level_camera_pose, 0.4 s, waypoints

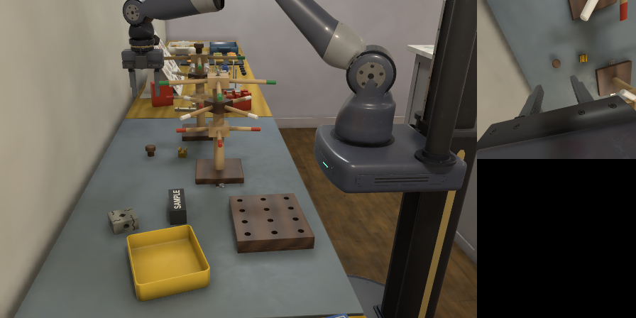R -267 321 1203, 0 100 0, 100 0 6, 54. Base. Camera 1323, 0 40 91, 100 -1 0
R433580551500600500600500506054 B500500500

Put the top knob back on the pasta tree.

R433617551500600500597500524054
